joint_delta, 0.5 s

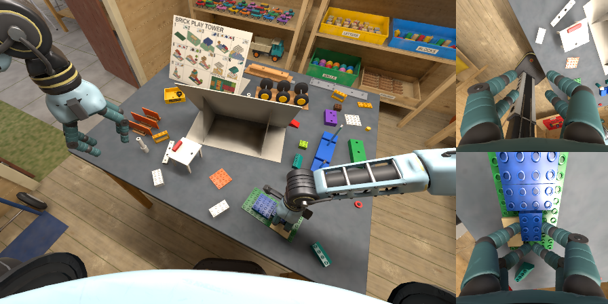R joints 83 43 -126 122 -118 64 -59, 304 -169 835, -4 -8 -100, 84 -54 1, 27, tips 19 -23 131, 19 20 131, -19 7 127, -19 -9 127. L joints 100 78 -84 123 -74 103 -3, 362 291 1130, -8 -6 -99, 64 -77 -1, 44, tips 18 30 131, 19 -31 131, -19 -30 131, -19 30 131. Torso joints 776. Base. Head 4 56. Camera 124 6 1464, 56 4 -83, 7 -100 0

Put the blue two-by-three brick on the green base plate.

R493492501492497497503485t500509498i498486495m500499500r500501500 L500500500500500500500499t500500500i500500500m500499500r500500500 B500500500
